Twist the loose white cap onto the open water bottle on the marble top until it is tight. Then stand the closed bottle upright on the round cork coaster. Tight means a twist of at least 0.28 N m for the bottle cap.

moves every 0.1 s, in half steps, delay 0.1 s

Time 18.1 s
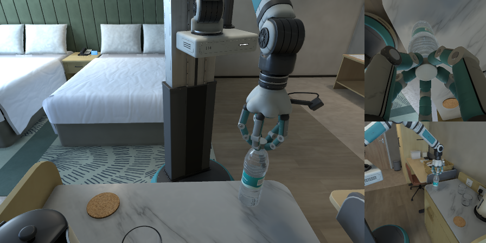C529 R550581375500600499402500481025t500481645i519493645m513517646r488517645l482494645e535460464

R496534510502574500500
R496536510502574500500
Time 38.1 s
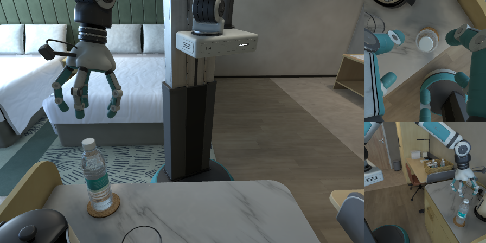C529 R445559376487596475502525597096t500444647i553483646m533545647r467545647l447483647e493451478

hold
hold
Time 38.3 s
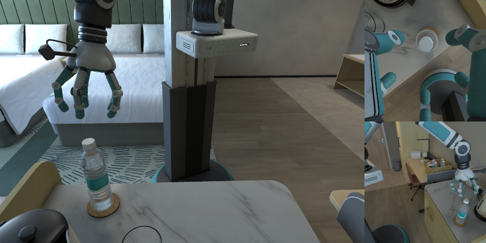C529 R445559376487596475502525597096t500444647i553483646m533545647r467545647l447483647e493451478

done
